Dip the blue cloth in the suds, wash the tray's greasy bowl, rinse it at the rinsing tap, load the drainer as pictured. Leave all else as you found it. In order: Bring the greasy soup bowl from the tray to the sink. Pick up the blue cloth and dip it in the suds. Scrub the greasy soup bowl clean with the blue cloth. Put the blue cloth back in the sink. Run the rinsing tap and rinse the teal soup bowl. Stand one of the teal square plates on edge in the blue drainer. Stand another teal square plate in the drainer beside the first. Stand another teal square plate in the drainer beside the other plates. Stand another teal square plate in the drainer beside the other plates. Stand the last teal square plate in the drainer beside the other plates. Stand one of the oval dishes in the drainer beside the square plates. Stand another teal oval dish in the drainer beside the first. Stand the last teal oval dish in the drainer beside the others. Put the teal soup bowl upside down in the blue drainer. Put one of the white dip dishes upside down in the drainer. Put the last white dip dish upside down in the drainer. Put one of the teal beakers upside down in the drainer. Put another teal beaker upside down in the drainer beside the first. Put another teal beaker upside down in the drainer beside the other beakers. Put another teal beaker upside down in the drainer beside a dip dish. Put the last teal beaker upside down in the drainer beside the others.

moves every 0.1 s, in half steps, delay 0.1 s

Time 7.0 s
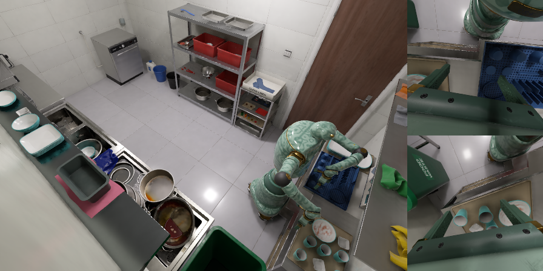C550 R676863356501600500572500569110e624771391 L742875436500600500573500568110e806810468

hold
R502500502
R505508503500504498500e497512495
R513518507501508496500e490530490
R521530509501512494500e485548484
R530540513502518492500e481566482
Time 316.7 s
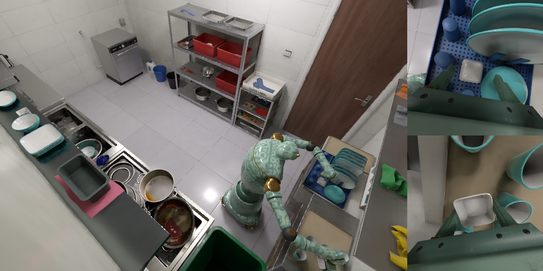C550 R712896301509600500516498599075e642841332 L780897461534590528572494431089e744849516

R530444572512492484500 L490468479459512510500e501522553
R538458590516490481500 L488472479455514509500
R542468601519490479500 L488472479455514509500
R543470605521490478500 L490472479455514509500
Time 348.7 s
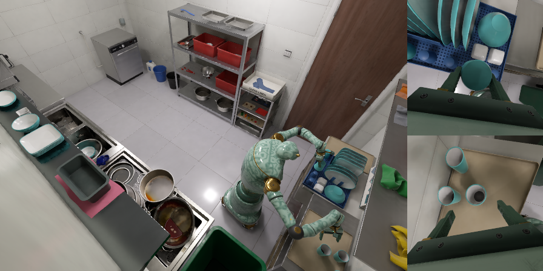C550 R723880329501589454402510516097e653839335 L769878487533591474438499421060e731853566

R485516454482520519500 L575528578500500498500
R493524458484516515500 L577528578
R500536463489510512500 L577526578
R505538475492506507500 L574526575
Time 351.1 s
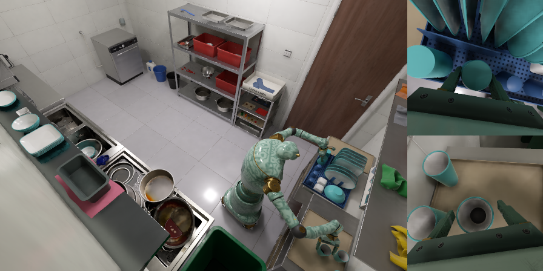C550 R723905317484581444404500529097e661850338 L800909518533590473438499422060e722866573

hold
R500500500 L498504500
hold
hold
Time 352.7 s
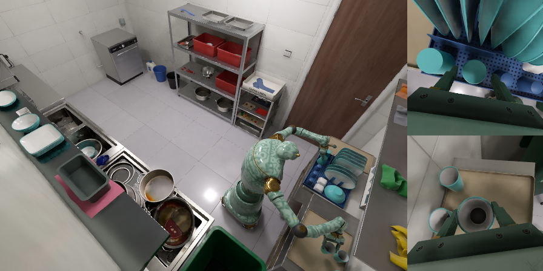C550 R724883318489582444403504525072e660841337 L797897517533590472438498421077e722861575

R510454521495482476500 L475466462485504503500
R515478526494476470500 L470476451481504504500
R516488530493472466500 L467480442479506504500
R518492532492470463500 L466482439479506504500
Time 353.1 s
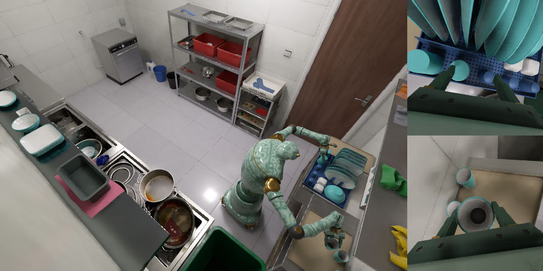C550 R727878323513579440403523509072e651842334 L792892508530587461436488424088e722861575

R517492534492468463500 L464484437477506503500
R517492536492468461500 L466482438477506503500
R517490536492468461500 L466482438477506503500
R516490538492468461500 L464482437477506503500
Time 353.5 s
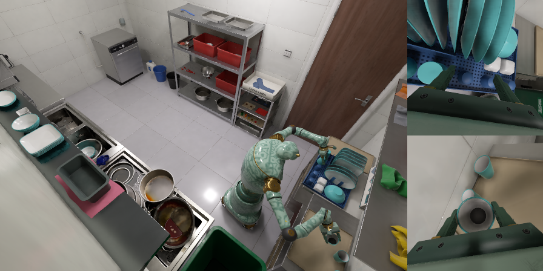C550 R730876331547566442414549486072e639845332 L785889494526580446434474430088e722863575

R514490538492468463500 L466482438479504504500
R514488540492468463500 L466482438478504506500
R514488540494468462500 L466482438477506503500
R514488540492468461500 L464482437477506503500
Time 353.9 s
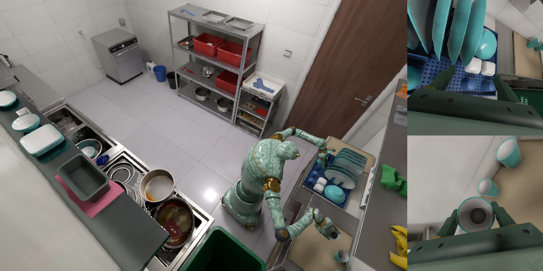C550 R734874339575546453436568465072e629846331 L778885481522571433432462437088e723867572

R512488539492468461500 L466482439477506503500
R512488541492468461500 L466480439477506503500
R509488543492468461500 L466482439477506503500
R509488543492468461500 L466482439477506503500
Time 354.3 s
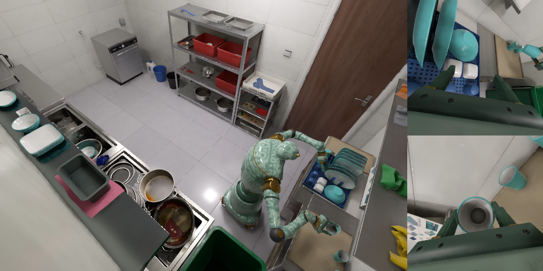C550 R736871348593520470467579449072e622847332 L771881468517559421431450448088e723872568

R508488541492468463500 L466482439477504503500
R507488542492468463500 L466482439477504503500
R505488542492468463500 L466480439477506503500
R505488542492470463500 L466480441479506504500
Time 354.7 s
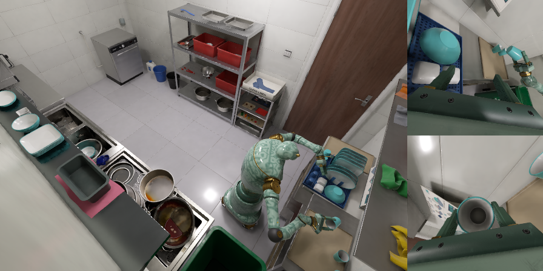C550 R738868358599489495506579440072e621850332 L763877453512544411431439461088e724878562

R503488544492470461500e524522501 L466480441479504504500
R502486546492468461500e531520500 L466480441477504503500
R501486545490468461500 L466480441477506503500
R501488545490468463500 L466480441477506503500
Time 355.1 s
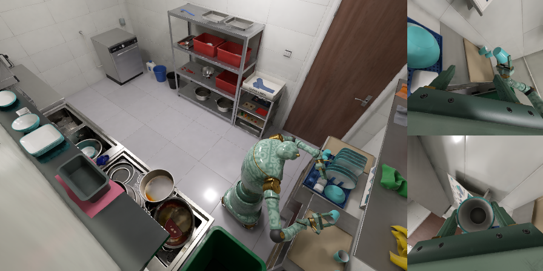C550 R739865366592465515537571440072e627855332 L756873442508531405431433472088e724885554

R499488545492468463500 L466480441477506503500
R497486544492468461500 L465480443477504503500
R497488544492468461500 L465480443477504503500
R497490544492468463500 L465480443477506503500
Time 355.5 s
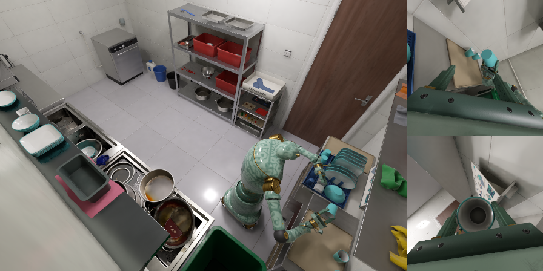C550 R738863376570441541571550450072e637862334 L748868428504513401432427488088e722892544

R495490542492470463500 L467480444479506504500
R496490540492470463500 L467482444478504506500
R496490538493472466500 L469482446479504504500
R495492532494476472500 L472484457483504503500
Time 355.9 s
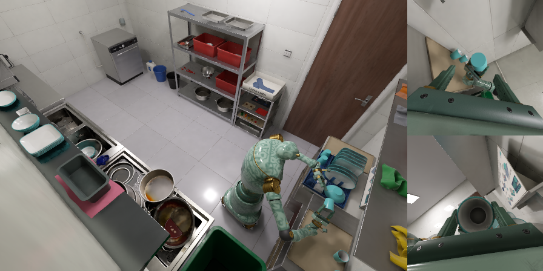C550 R737861384542430557590526465072e649868338 L742865416500497400434424502088e719898533

R495494523496482479500 L480488469487502501500
R497496514499490487500 L487492483492500500500
L493496494496500501500
hold
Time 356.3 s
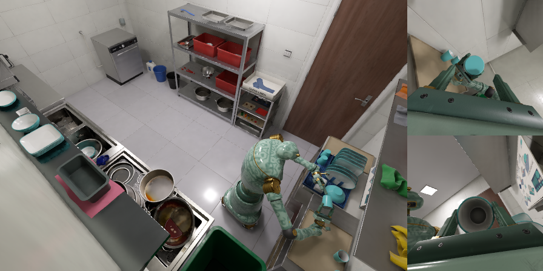C550 R737861387533428561594518471072e654870341 L739864413499493400435424506088e717900528

hold
hold
hold
hold
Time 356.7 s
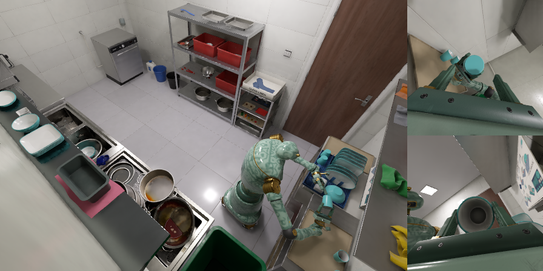C550 R737861387533428560594518470072e654870341 L740864413499492400435424506088e717900528

L499500487500500500490
L496500471
L494500452
L495502440
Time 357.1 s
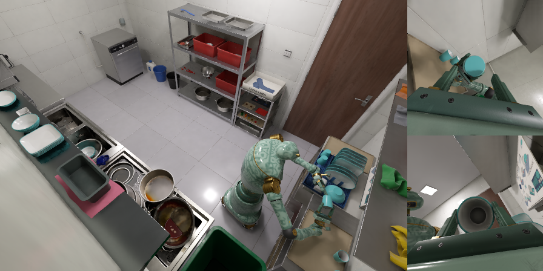C550 R737861386533428560594519470072e654870341 L739864405499492400435424507078e717900523

L494502441
L496500452e496496452
L498498469e495498468
L499498484
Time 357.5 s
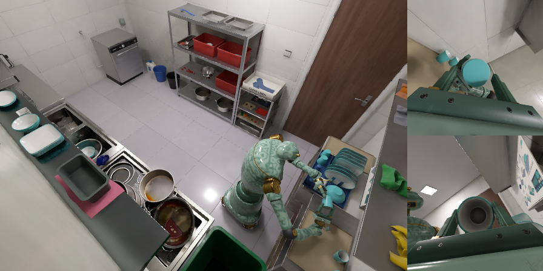C550 R737861386533428560594518470072e654870341 L739864396499492400435424506078e717899513

hold
L498500500
L498498500500500500460
R498498502 L498498500500500500460
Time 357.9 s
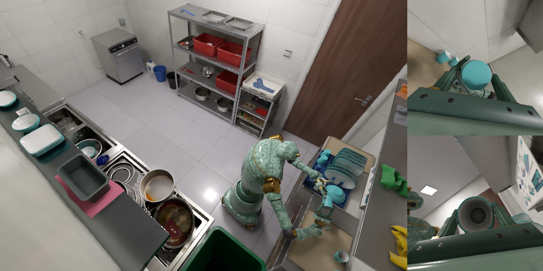C550 R737861387533428560594519470072e654870341 L738864395499492400435424506063e717899512

L500498502500500500460
L500498502500500500490
L500498500500500500490
L500498500500500500490
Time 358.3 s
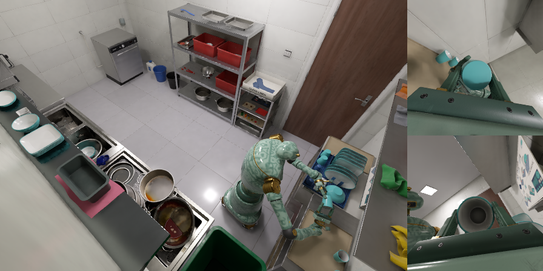C550 R737861387533427560594519470072e654870341 L738864396499493400435424506061e717899512

hold
hold
hold
hold
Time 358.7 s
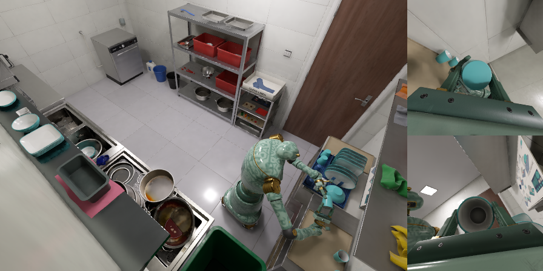C550 R737861387534427560594519470072e654870341 L738864395499493400435424506061e717899512

hold
hold
hold
hold
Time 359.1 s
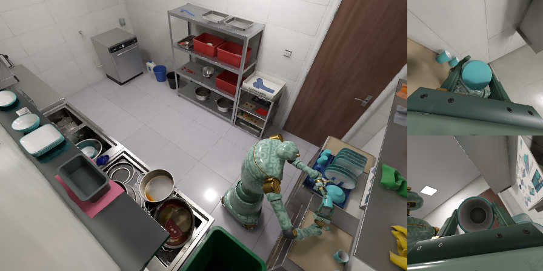C550 R737861387534427560594519470072e654870341 L738864395499493400435424506061e717899512

R500500502498500500522
hold
hold
R498498500
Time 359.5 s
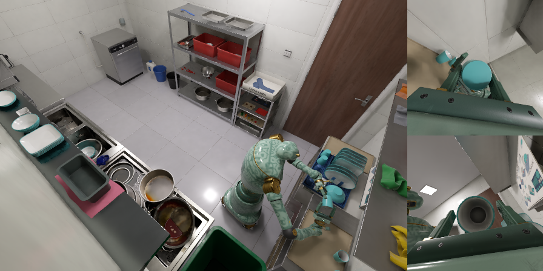C550 R737861387533428561594518470094e654870341 L739864395499493400435424506061e717899512

R496500491 L501498504
R491506478 L502496511
R488514463501504504500 L506496522502500498500
R487516448502510509500 L509498535507498497500
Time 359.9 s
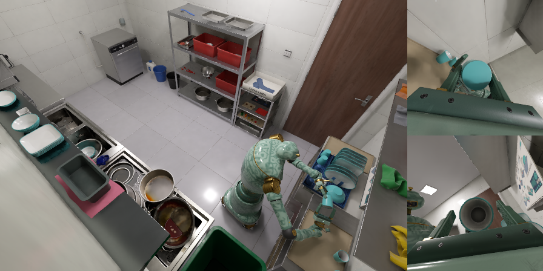C550 R735863381536428560593520468094e652870340 L740864399499494400435424505061e718898514

R493516445504516517503 L513498546513498497500
R505512448504524528500 L515502554521496496500
R516508454505530534500 L516506559528494496500e524480548
R519508459507534534500 L516508561529492496500e525476546
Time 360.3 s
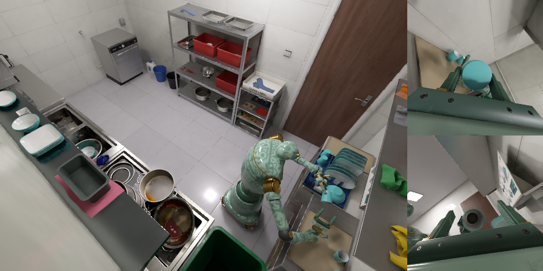C550 R737866370560436548579540453097e643866336 L743865410504511401433427490061e722895524

R517510461507534534500 L516510561531492497500e529468547
R517510461507534536500 L516510561532494495500e530460549
R517510459506534538500 L516510561534494495500e530454549
R515508458507532536500 L516510561533492497500
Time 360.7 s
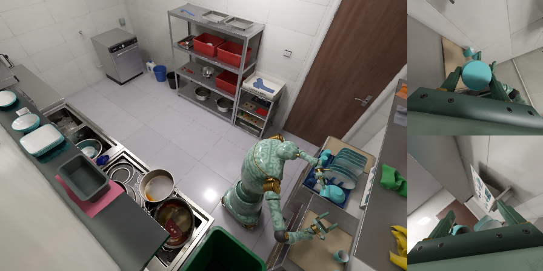C550 R741868362582451529556558440097e633860333 L746867422509530405432433472061e728888534

R514510456507534536500 L515510563532492495500
R514512456507534536500 L517510565532494495500
R513510458507534536500 L515510565533494497500
R511510457507534536500 L517510565533492497500
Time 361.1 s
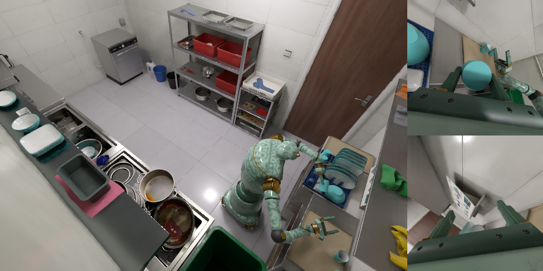C550 R744870353597475505522572434097e627855332 L750869435515551416432444453061e733877544

R509510457505534536500 L517508565532492495500
R509512457505534536500e503478497 L515508565532494495500
R509512457506534538500 L517508565534494495500
R507514457506534538500 L517510565533492497500
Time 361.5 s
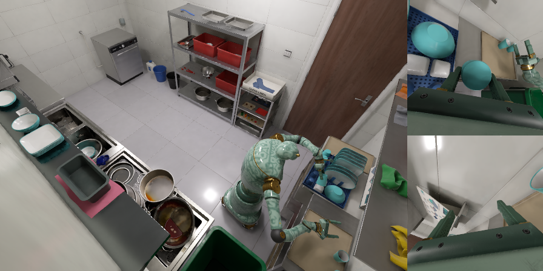C550 R746873343597505478482576437097e627851332 L754872451523571433433462436061e735866552

R505516456506534538500 L516508567533492497500
R503514458506534538500 L514506566533494497500
R503514458508536539500 L516506567534494495500
R501512457506536538500 L516508567532492495500
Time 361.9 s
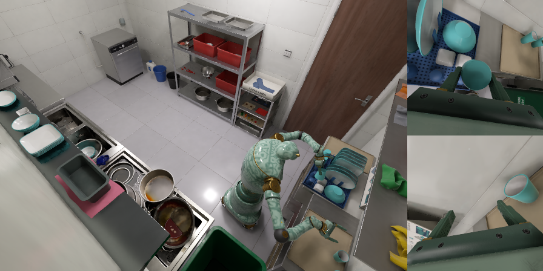C550 R747876335587528459452571448097e633849331 L757873463528582450435478427061e736856557

R501512459506536538500 L516508567531492497500
R501510459506536538500 L518508567531492497500
R500510461507536536500 L525512563525494497500
R498508461507534536500e565482512 L533518556517496497500
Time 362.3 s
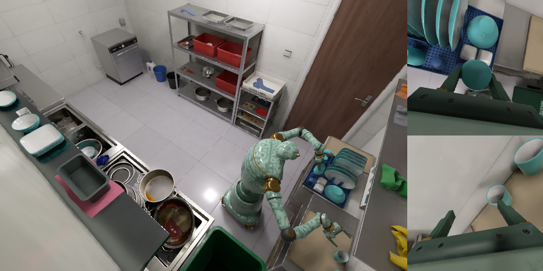C550 R748879326560554441421553469097e645848333 L763876479533590471440497420061e734850561

R498508461507536536500e570482517 L542524554511498498500
R496506462505536536500 L547528549
R495506464504534538500 L550530545
R495506464506534538500 L552532546e481526521
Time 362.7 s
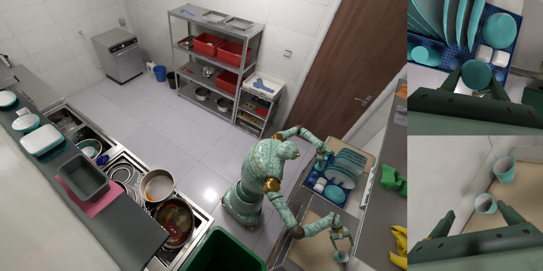C550 R747881318527569433405530492097e660845337 L773882489533591475440500420061e731853567

R497506465507536536500 L552532546e482526519
R497504467505536536500 L548530545
R498512469503530531500 L539524537
R504526470503524525500 L527516526
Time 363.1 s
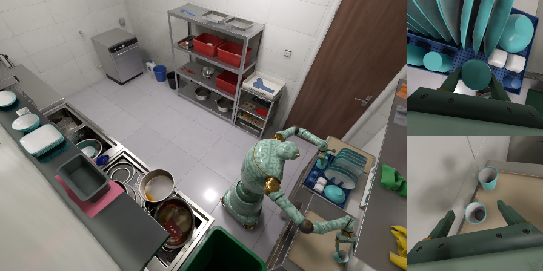C550 R747883311494575434401506515097e676843346 L783888498533591474440500420061e727858570

R508536473501516516500 L515508516
R508536481498508508500 L507502508
R506526489
R501514494498502500500
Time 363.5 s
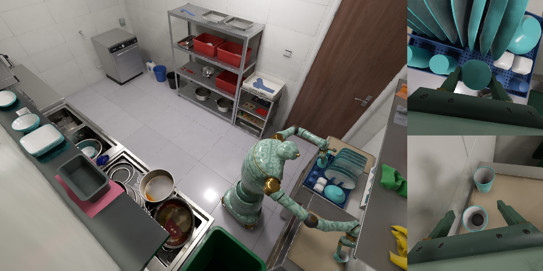C550 R749890307486574435402500521097e685846354 L784889499534591475440500420061e727858571

hold
hold
hold
hold
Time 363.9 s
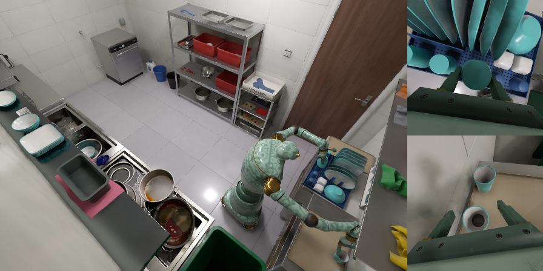C550 R749890307486574435402500522097e685846355 L784889499534591475440500420061e727858571

R500498500
hold
L498498498
hold
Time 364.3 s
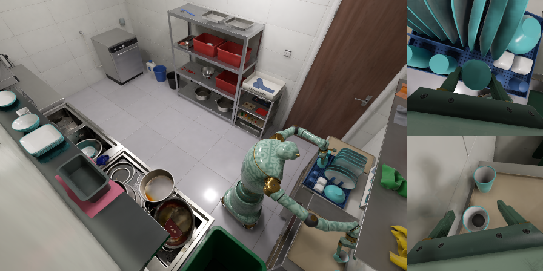C550 R749890307486574435402500521097e686846355 L784889499534591475440500420061e727858571

L498498500
hold
hold
R500506500 L498512502
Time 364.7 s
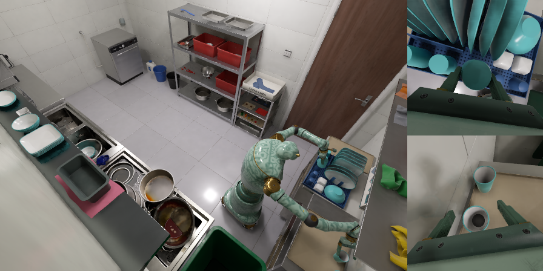C550 R749890307486574435402500521097e686846355 L784889499534591475440500420061e727858571

R502518500 L496526501
R504532501 L495540503
R506540499 L497550503
R504542499 L497552503
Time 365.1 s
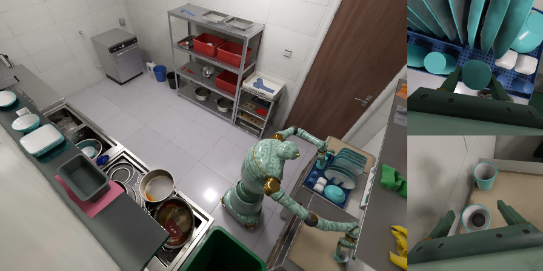C550 R751898307485574435402500522097e687849357 L784899499533591475440500420061e725862572

R504538501 L498548502
R502528500 L498540500
R500522500 L498536500
R498516500 L498526502
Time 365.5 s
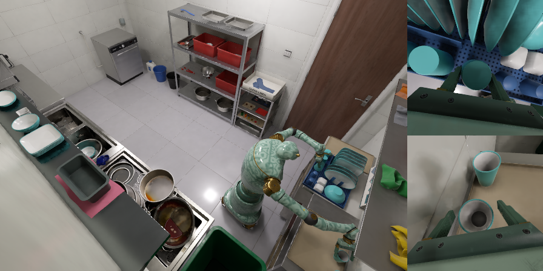C550 R751903307485574435402500522097e689853360 L783907499534591475440500420061e723866572

R500510500 L498518502
hold
hold
R500498502
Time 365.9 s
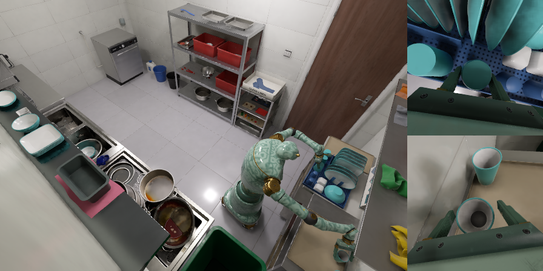C550 R751905307486574435402500522097e689853360 L784909499534590474440500420061e723866572

hold
hold
hold
hold
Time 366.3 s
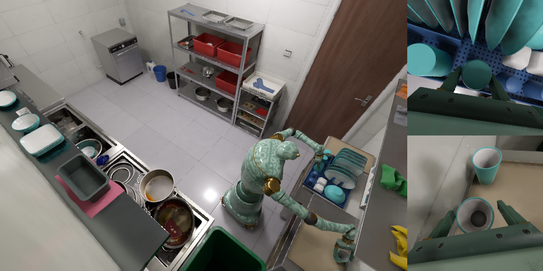C550 R751905307486574435402500522097e689853360 L784909499534590474440500420061e723866572

R500498500500500500460 L498508502503500503515
R500498500500500500460
R500498502500500500460 L498508502502500500500
R500500502500500500490
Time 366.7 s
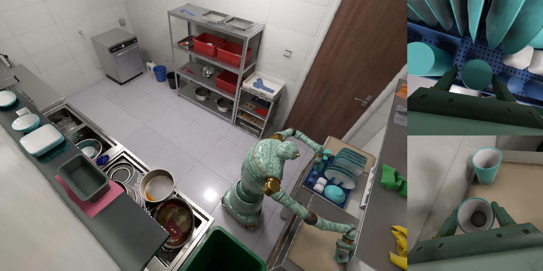C550 R751905307485574435402500522073e689853360 L783910499534591475440500420076e723867572

R498490500500500500490 L498492502
R498474500500500500490 L498484502
R500446500 L495472503
R500418500 L493456505
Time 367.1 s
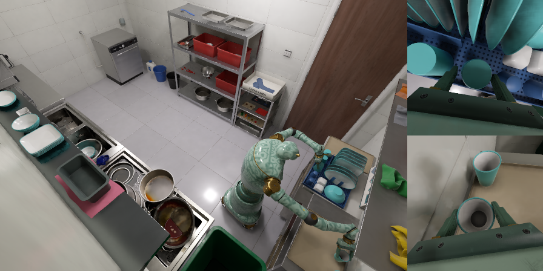C550 R751897307486574434402500521073e689851359 L783906500534591475440500420076e723865572

R497404503500498498500e485452476 L493446503
R498408508499494494500e474452468 L490446498498500502500
R497428512497488487500 L486452489493502503512
R497454522497482477500 L479460475487502503500
